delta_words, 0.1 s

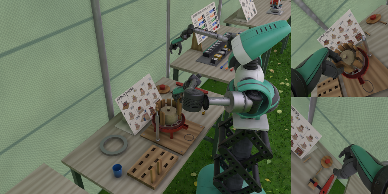R 196 917 1913, 0 100 0, -93 0 36, 27, tips 16 18 124, 15 77 125, 6 43 74, -10 40 66, -21 39 59. L 179 1027 1428, 0 100 0, 82 0 -57, 9, tips 15 -33 124, 24 -57 126, 6 -58 125, -10 -43 56, -22 -41 51. Base. Camera 1309, -2 57 82, 100 4 0

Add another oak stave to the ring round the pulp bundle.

R right 0 close 1t500500500i500500500m500500500r500500500l500500500 L left 1 down 26 away 2 tipaway 1 ccw 1 close 9t502485495i499508497m500507497r500500500l501501501 B500500500
